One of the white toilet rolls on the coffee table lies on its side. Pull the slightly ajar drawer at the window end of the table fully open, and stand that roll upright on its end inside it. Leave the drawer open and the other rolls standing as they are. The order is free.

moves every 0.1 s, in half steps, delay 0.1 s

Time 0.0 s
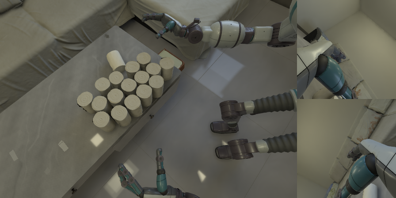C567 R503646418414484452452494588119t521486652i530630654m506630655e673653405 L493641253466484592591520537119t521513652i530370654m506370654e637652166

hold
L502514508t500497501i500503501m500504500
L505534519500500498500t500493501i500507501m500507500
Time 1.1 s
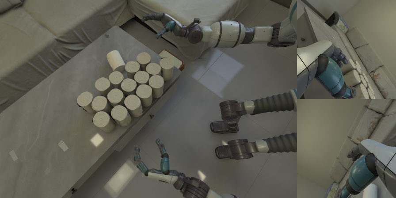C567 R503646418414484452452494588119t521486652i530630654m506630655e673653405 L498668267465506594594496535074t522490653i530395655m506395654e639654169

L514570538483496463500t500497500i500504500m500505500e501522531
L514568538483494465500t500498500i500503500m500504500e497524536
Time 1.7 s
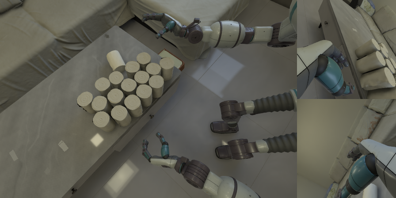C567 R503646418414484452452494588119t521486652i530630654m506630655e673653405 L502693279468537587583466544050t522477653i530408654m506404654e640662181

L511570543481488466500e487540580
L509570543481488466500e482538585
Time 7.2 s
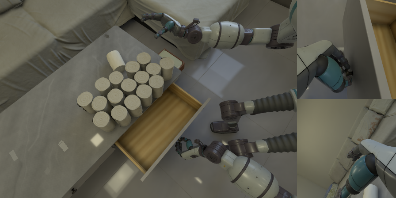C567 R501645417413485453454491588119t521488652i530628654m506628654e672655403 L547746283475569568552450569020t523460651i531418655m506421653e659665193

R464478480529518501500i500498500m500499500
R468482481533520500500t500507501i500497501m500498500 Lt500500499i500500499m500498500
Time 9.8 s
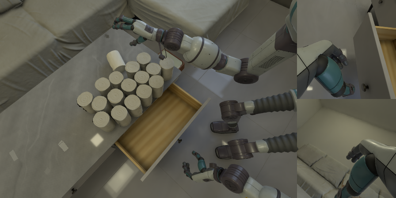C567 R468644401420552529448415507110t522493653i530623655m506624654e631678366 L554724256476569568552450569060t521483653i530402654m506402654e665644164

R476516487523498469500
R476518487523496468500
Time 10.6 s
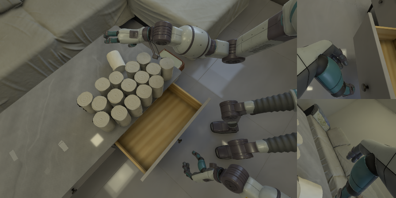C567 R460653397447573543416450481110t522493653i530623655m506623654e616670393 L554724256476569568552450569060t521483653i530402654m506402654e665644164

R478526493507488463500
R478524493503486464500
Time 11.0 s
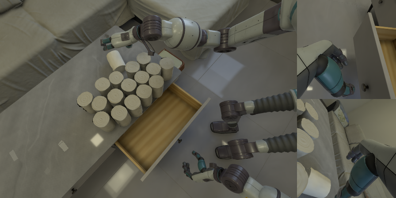C567 R456659395463582543408474471110t521493653i530623655m506623654e603662405 L554724256476569568552450569060t521483653i530402654m506402654e665644164

R476536496495482464500
R474546496492482467500
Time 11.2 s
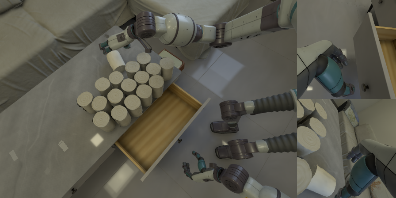C567 R454663395471587540407485465110t521493653i530623655m506623654e597658410 L554724256476569568552450569060t521483653i530402654m506402654e665644164

R474554496491482471500
R479552497493486481500
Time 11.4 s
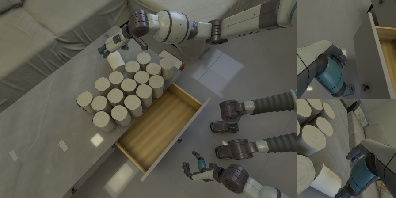C567 R452668394479591537409495459110t521493653i530623655m506623654e591654412 L554724256476569568552450569060t521483653i530402654m506402654e665644164

R485542499
R494524501498498499500
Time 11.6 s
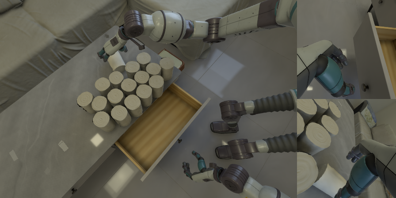C567 R450674394483592535410500455110t521493653i530623655m506623654e587652413 L554724256476569568552450569060t521483653i530402654m506402654e665644164

R498508500
hold
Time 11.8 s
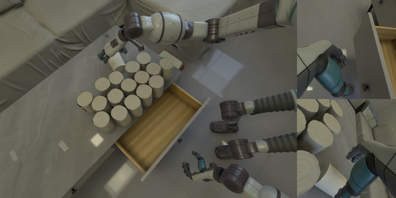C567 R450676394483593534411500455110t521493653i530623655m506623654e587652413 L554724256476569568552450569060t521483653i530402654m506402654e665644164

hold
R497524503t500502500i500499500m500498500
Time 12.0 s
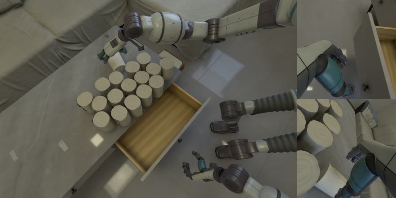C567 R449676394483593534411500455110t521493653i530623655m506623654e587652413 L554724256476569568552450569060t521483653i530402654m506402654e665644164

R494552508m500499500
R493580512t500510502i500494501m500496500
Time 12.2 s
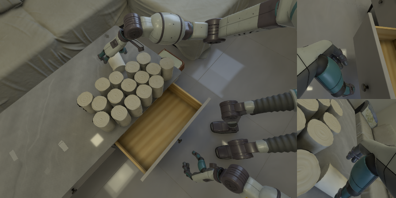C567 R449679395483593534411500455108t522494653i530622655m506623654e587652412 L554723256476569568552450569060t521483653i530402654m506402654e665643164

R490588517t500501500i500498500m500498500
R490582517t500505500i500497500m500498500
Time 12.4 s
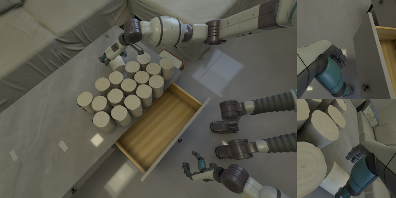C567 R448687396483593534411500455101t522499654i530619655m506621654e588654411 L554724256476569568552450569060t521483653i530402654m506402654e665644164

R492564516500500500500t500496499i500502499m500499500
R493548514t500500499i500498499m500495500
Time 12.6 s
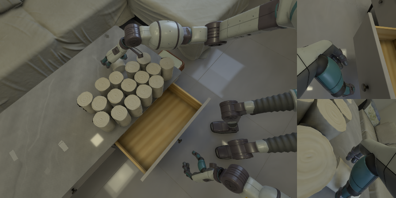C567 R447695398483593534410500455099t522500654i530618655m506620654e588655410 L554724256476569568552450569060t521483653i530402654m506402654e665644164

R495538512t500502500i500498500m500498500
R497522505t500518501i500489501m500495500
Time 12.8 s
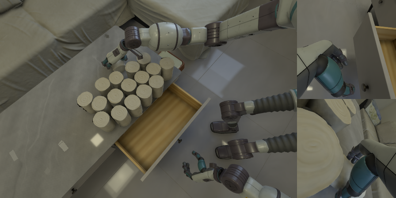C567 R446700399483593533411500455099t522498653i530618654m506617654e588655409 L554724256476569568552450569060t521483653i530402654m506402654e665644164

Rt500502500i500498500m500498500
R500500500t500506500i500495500m500497500
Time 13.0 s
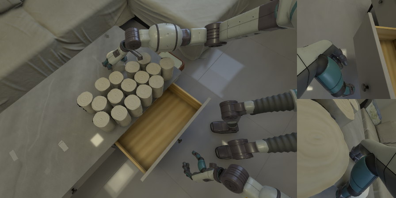C567 R446702400483593533411500455086t522507654i530612655m506615654e588655409 L554724256476569568552450569060t521483653i530402654m506402654e665644164

Rt500495499i500502500e500504494
Ri500502500m500495500
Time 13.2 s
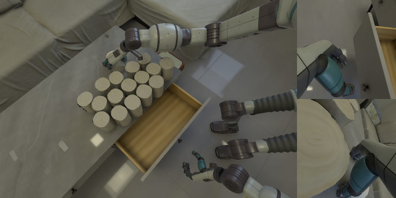C567 R446701400483593534411500455086t522507654i530612655m506614654e589655409 L554724256476569568552450569060t521483653i530402654m506402654e665644164

Rm500492500
Rm500490500
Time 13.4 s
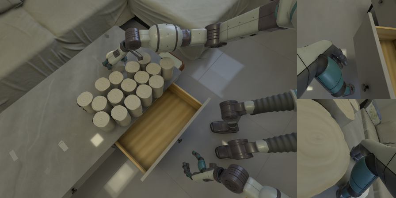C567 R446702400483593533411500455089t522504653i530614655m506611654e589656408 L554724256476569568552450569060t521483653i530402654m506402654e665643164

Rt500506500i500497500m500499500
Rt501522500i500487501m500497500
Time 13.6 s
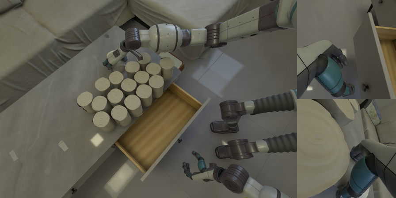C567 R446702400483593533411500455087t522503653i530614655m506606655e589656408 L554724256476569568552450569060t521483653i530402654m506402654e665643164

Rt501536498i500479500m500492499
Rt501535496i500479499m500486498
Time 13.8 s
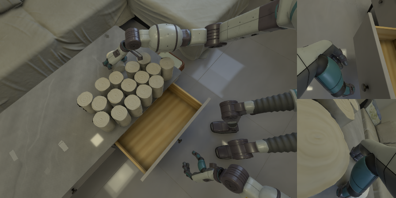C567 R446702400483593534411500455080t522509653i530609655m506609655e589656408 L554724256476569568552450569060t521483653i530402654m506402654e665644164

Rt502535495i499476498m500483497
Rt502534495i499476498m500482497
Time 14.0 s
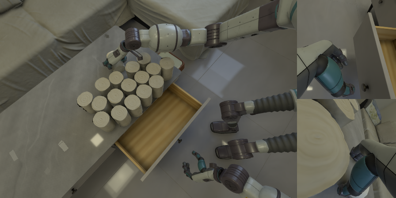C567 R446702400483593534411500455074t521513654i530607655m506607655e589656408 L554724256476569568552450569060t521483653i530402654m506402654e665644164

Rt502534494i500476497m500482497
Rm501484497
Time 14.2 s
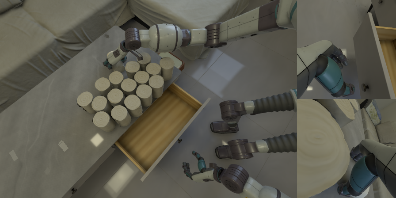C567 R446702400483593533411500455070t522514654i529604655m506604654e589656408 L554724256476569568552450569060t521483653i530402654m506402654e665644164

hold
R500496500
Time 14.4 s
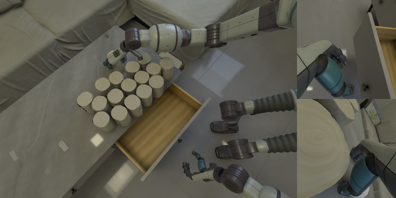C567 R446702400483593533411500455068t522514654i530603655m506603654e589656408 L554724256476569568552450569060t521483653i530402654m506402654e665644164

R500486500
R498470500
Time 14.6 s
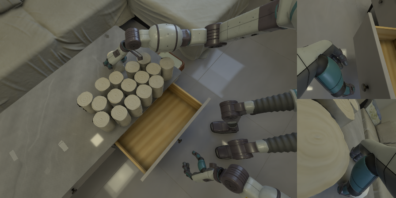C567 R446701400483593533411500455068t522514654i530603655m506603654e589656408 L554724256476569568552450569060t521483653i530402654m506402654e665644164

R498448499
R495430495
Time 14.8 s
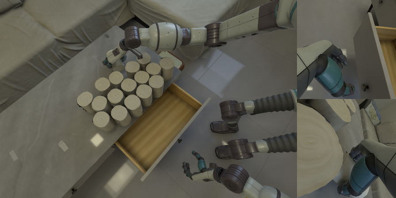C567 R446698400483593534411500455068t522514654i530603655m506603654e588655409 L554724256476569568552450569060t521483653i530402654m506402654e665644164

R492418494
R489414490
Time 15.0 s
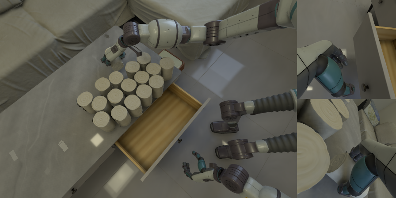C567 R445690399483593533411500455068t522514654i530603655m506603654e587654410 L554724256476569568552450569060t521483653i530402654m506402654e665643164

R489424488
R491444488
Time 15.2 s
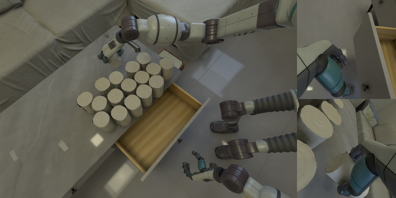C567 R444681398483593533411500455068t522514654i530603655m506603654e585652412 L554724256476569568552450569060t521483653i530402654m506402654e665643164

R494470491
hold
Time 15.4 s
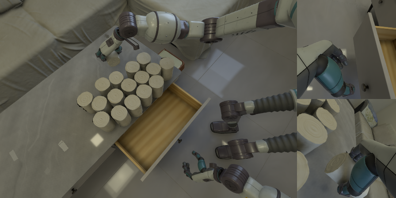C567 R443676397483593534411500455068t522514654i530603655m506603654e582651412 L554724256476569568552450569060t521483653i530402654m506402654e665644164

R500500500
hold
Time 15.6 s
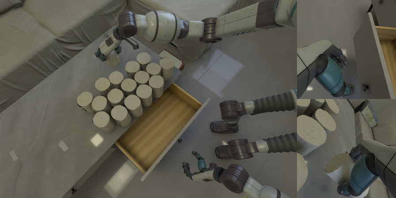C567 R443676397483593534411500455068t522514654i530603655m506603654e581650412 L554724256476569568552450569060t521483653i530402654m506402654e665644164

R500494498
R495470487
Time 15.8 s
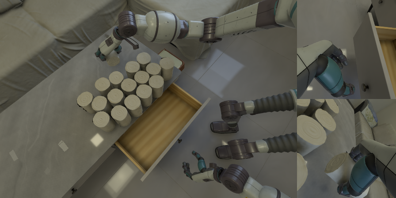C567 R443676397483593533411500455068t522514654i530603655m506603654e581650412 L554724256476569568552450569060t521483653i530402654m506402654e665644164

R488442470
R487420448
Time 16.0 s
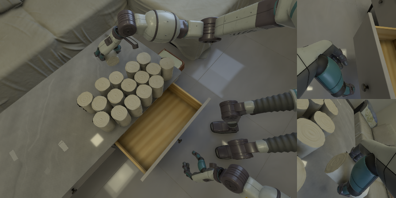C567 R442672395483593533411500455068t522514654i530603655m506603654e581650412 L554724256476569568552450569060t521483653i530402654m506402654e665644164

R491416430
R494422417500500502500e454498464
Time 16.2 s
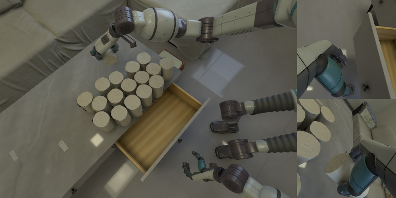C567 R441664389483593533411500455068t522514654i530603655m506603654e576649411 L554724256476569568552450569060t521483653i530402654m506402654e665644164

R499434405
R507448395502500508500
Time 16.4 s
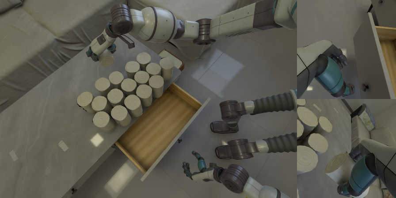C567 R440656380482593533411499455068t522514654i530603655m506603654e572648408 L554724256476569568552450569060t521483653i530402654m506402654e665644164

R513452394501502514500
R520464392501502520500
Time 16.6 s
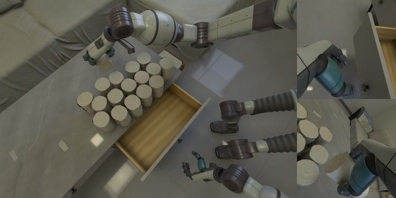C567 R441651370479592534411497455068t522514654i530603655m506603654e568649403 L554724256476569568552450569060t521483653i530402654m506402654e665644164

R524470391499502527500
R527480394496502534500
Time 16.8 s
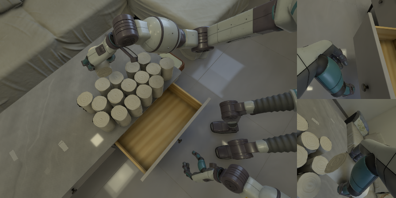C567 R443647359473590535411490456068t522514654i530603655m506603654e568652398 L554724256476569568552450569060t521483653i530402654m506402654e665644164

R530484398490502535500
R532490404484500537500
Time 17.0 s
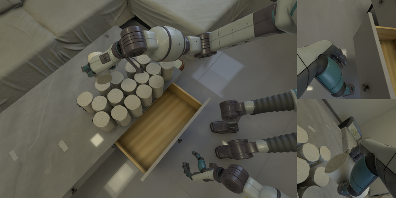C567 R445645348462586533412478457068t522514654i530603655m506603654e572657393 L554724256476569568552450569060t521483653i530402654m506402654e665644164

R533494407482500535500
R532498414479500532500
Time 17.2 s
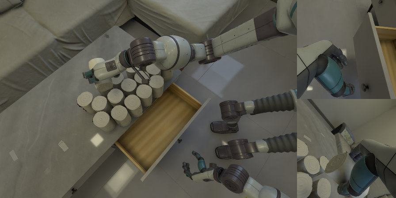C567 R448644337451583528416464459068t522514654i530603655m506603654e577662387 L554724256476569568552450569060t521483653i530402654m506402654e665644164

R531498418474498529500i499481498m500487498
R532504422472496528500
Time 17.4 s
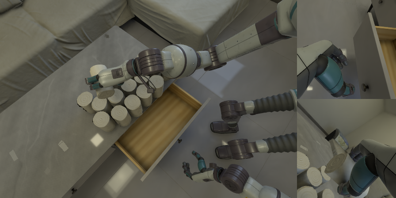C567 R451643328443579521420452463068t522514654i530603655m506603654e584667380 L554724256476569568552450569060t521483653i530402654m506402654e665644164

R533506426469496524500
R532510428466496521500e568526460
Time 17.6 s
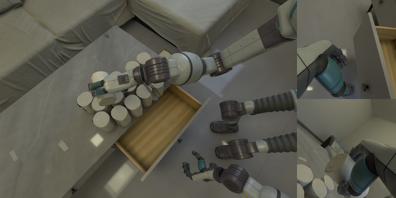C567 R454643320435575512426441467068t522514654i530603655m506603654e592671374 L554724256476569568552450569060t521483653i530402654m506402654e665644164

R531510433466496519500e555516488
R529514435465494517500e547510505
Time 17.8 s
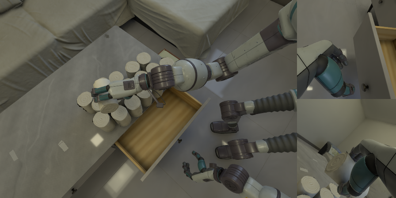C567 R457644312430571503430433475068t522514654i530603655m506603654e599674368 L554724256476569568552450569060t521483653i530402654m506402654e665644164

R530518437464492513500e542508504
R530520439463492509500e539506501
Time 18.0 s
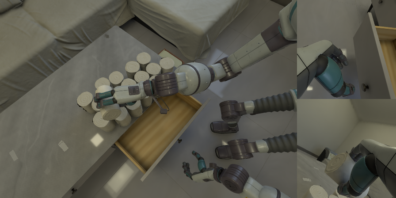C567 R459645305426567492435426482068t522514654i530603655m506603654e604675368 L554724256476569568552450569060t521483653i530402654m506402654e665644164

R531522443462492505500e538506497
R532524445462490503500e540506488
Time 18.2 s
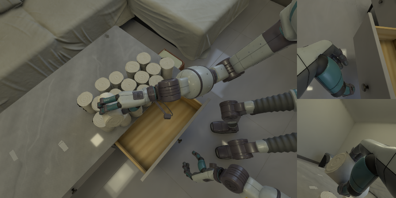C567 R462646300425564484437423488068t522514654i530603655m506603654e608676368 L554724256476569568552450569060t521483653i530402654m506402654e665644164

R530526447461490501500e548510469
R531530451462488497500e553510456
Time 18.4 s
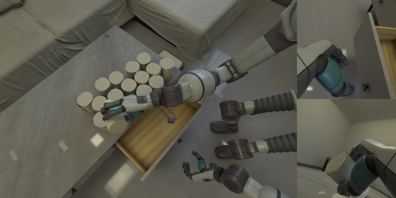C567 R466649292425559471438421499068t522514654i530603655m506603654e612677367 L554724256476569568552450569060t521483653i530402654m506402654e665644164

R530532453462488495500e550510454
R529534460463488493500
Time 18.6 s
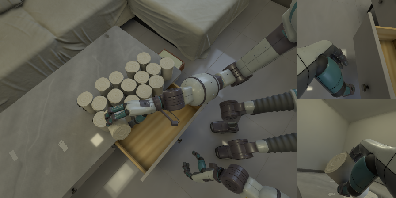C567 R469652287427556460437423507068t522514654i530603655m506603654e617678363 L554724256476569568552450569060t521483653i530402654m506402654e665644164

R528540464465488490500
R527542469466488488500
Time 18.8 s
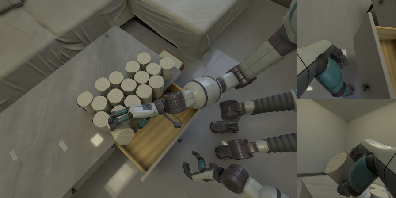C567 R472656282431552450434426515068t522514654i530603655m506603654e622679359 L554724256476569568552450569060t521483653i530402654m506402654e665644164

R528546470466486486500
R527548475467486483500
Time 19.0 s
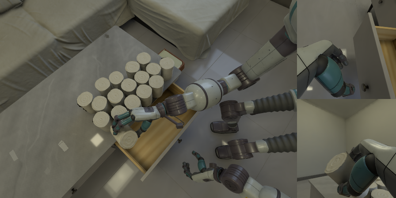C567 R475660278435548441430431521068t522514653i530603655m506603654e626679357 L554723256476569568552450569060t521483653i530402654m506402654e665644164

R524550480468486481500
R523552484472484478500
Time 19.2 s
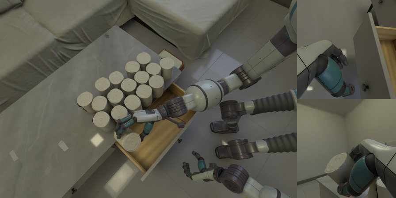C567 R478665275441544432425438525068t522514653i530603655m506603654e627679358 L554724256476569568552450569060t521483653i530402654m506402654e665644164

R521552486473484476500
R520554491477484473500
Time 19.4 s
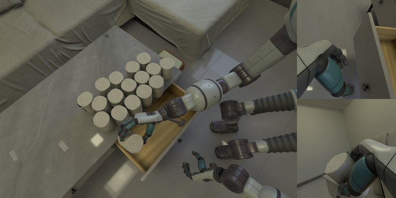C567 R481670273448541425419447526068t522514653i530603655m506603654e628678362 L554724256476569568552450569060t521483653i530402654m506402654e665644164

R519558493480484470500
R517562496482482469500
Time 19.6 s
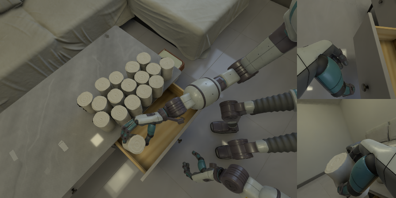C567 R483676272456539419413457526068t522514653i530603655m506603654e626678367 L554724256476569568552450569060t521483653i530402654m506402654e665644164

R518566500484482467500
R519578503487484466500
